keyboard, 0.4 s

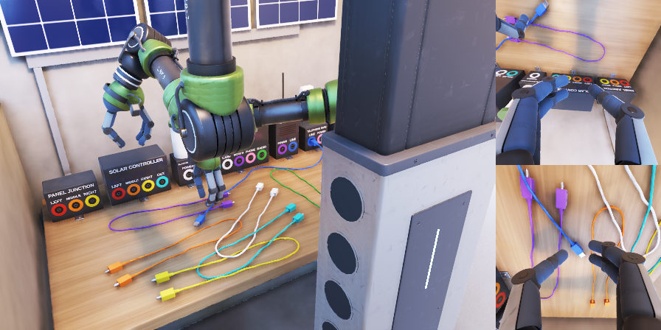R -128 512 851, -5 100 -5, 61 -1 -79, 30, tips 0 -24 145, 12 23 147, -12 23 147. L -303 351 868, -8 98 15, -88 0 -48, 29, tips 0 24 146, 12 -22 147, -12 -22 147. Base. Camera 584, -2 45 89, 100 4 0

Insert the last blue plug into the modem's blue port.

R> a14 f8 s7 q20
